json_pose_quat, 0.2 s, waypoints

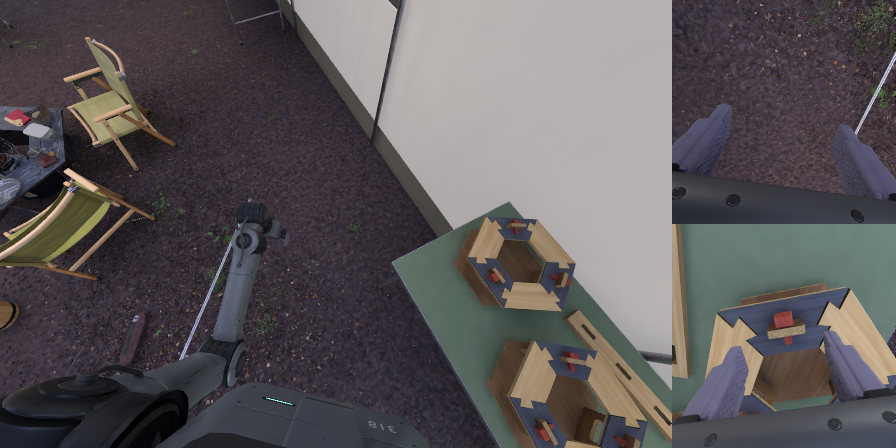R 31 -804 1008, 1 1 -100, -89 46 0, 72. L 410 284 876, 0 0 -100, 0 100 0, 94. Base. Camera 214 11 1656, 35 7 -93, 19 -98 0
{"right": {"position": [0.031, -0.804, 1.008], "rotation": [0.009, -0.518, 0.856, 0.003], "gripper": 0.072}, "left": {"position": [0.410, 0.284, 0.876], "rotation": [0.000, 0.000, -1.000, 0.000], "gripper": 0.094}, "base": [0.000, 0.000, 0.000]}

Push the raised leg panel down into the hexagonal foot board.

{"right": {"position": [0.029, -0.809, 1.057], "rotation": [0.011, -0.518, 0.856, 0.006], "gripper": 0.094}}
